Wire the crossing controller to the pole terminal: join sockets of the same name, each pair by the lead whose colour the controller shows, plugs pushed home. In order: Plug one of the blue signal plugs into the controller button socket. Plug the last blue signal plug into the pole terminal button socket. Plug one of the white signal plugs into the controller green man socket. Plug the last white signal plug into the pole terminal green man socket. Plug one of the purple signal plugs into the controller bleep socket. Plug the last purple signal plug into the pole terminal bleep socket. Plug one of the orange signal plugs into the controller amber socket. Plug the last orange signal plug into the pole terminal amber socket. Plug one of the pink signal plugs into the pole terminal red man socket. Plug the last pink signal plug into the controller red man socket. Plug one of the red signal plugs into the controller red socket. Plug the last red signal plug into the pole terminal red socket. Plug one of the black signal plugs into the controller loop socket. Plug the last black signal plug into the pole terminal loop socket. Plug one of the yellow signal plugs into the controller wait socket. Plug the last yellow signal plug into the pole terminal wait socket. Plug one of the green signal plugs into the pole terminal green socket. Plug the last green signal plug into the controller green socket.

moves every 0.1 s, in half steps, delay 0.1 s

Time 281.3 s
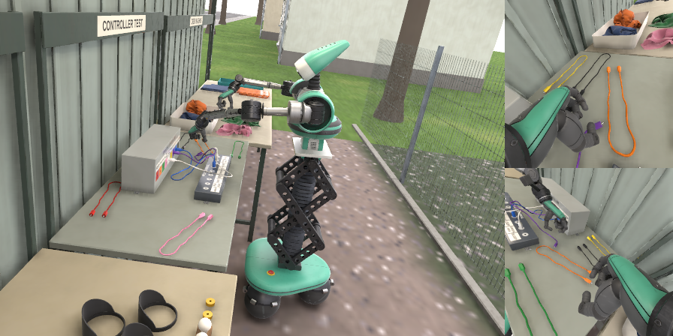C520 R474644879513596474411500454016t517525607i517568608m506544575r490541566l479539560e571601897 L447675803526593527572501431014t517474607i517432607m506457574r491459566l479461560e509603719

L526500505 B513502500
L530498503 B514502500
L532498504 B515503500
L530498505 B515503500
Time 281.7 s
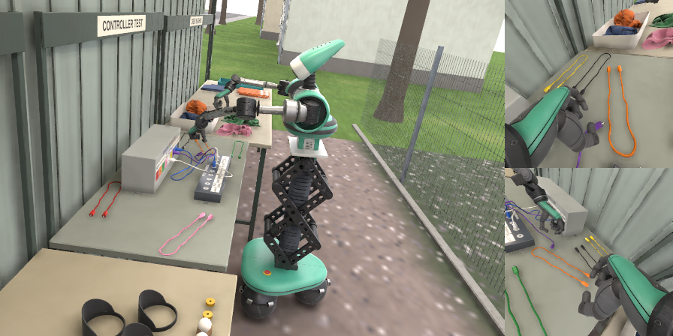C520 R468644878513596474411500454016t517525607i517568608m506544575r490541566l479539560e566601896 L446675803526593527572501431014t517474607i517432607m506457574r491459566l479461560e504600715

L528500503498500500500 B514503500
L526500501 B514502500
L526500503 B512502500
L522500503 B510502500
